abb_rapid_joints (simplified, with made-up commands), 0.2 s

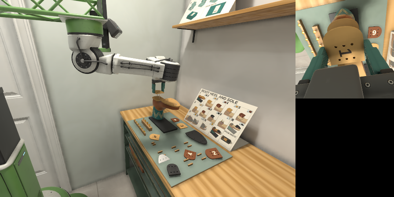R joints 26 82 -89 110 83 -94 -6, 813 186 1058, 0 0 -100, 100 0 0, 71. Torso joints 515. Base. Camera 286 -680 1365, 42 84 -35, 90 -44 2
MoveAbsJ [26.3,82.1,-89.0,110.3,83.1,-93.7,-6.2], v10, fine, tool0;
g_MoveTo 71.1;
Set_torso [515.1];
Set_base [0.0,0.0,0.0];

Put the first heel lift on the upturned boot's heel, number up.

MoveAbsJ [26.3,82.0,-89.2,110.4,82.9,-93.6,-6.1], v10, fine, tool0;
g_MoveTo 61.4;
Set_base [0.1,0.0,0.0];
